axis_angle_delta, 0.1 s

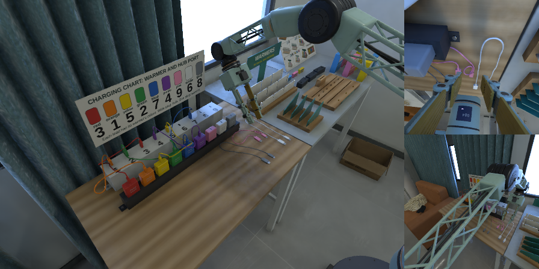R 840 -58 76, -67 6 -74, -8 -100 -1, 46. Camera 370 715 744, 55 -51 -66, -69 -72 -2

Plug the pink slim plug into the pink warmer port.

position: -2.4 0.3 -1.8; rotation: 0.10 0.99 -0.09 5.7; gripper: 2.4
